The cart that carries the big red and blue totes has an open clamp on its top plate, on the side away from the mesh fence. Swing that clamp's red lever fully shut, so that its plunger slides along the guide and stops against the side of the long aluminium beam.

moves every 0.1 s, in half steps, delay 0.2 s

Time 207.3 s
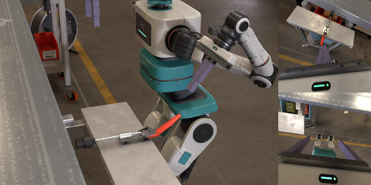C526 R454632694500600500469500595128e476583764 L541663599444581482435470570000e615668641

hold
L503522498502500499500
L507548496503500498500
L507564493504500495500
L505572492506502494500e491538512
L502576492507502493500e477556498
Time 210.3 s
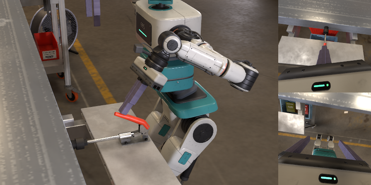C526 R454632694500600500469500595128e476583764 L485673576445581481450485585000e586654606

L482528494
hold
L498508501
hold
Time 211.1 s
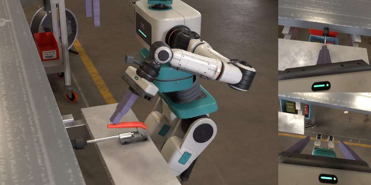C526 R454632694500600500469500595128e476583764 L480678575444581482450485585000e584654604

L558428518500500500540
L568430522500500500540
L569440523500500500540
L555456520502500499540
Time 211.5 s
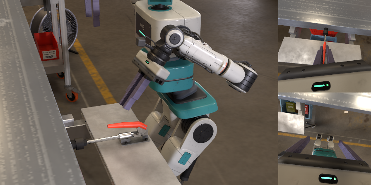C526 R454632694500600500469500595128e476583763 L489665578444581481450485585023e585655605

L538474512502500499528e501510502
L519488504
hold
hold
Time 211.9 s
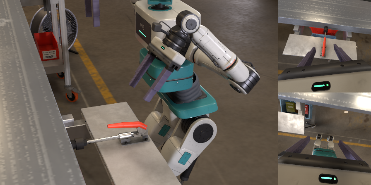C526 R454632694500600500469500595128e476583763 L500657581444580481450485585080e588657607

hold
hold
hold
hold
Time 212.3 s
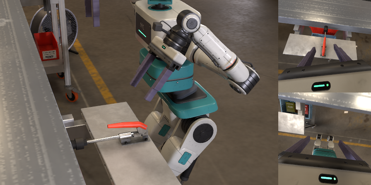C526 R454632694500600500469500595128e476583764 L500657581444581482450485585080e588657607

hold
hold
hold
hold
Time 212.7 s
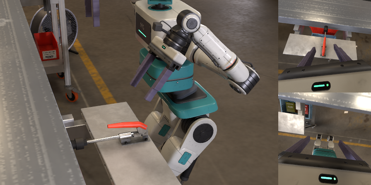C526 R454632694500600500469500595128e476583764 L500657581444581482450485585080e587657607

done
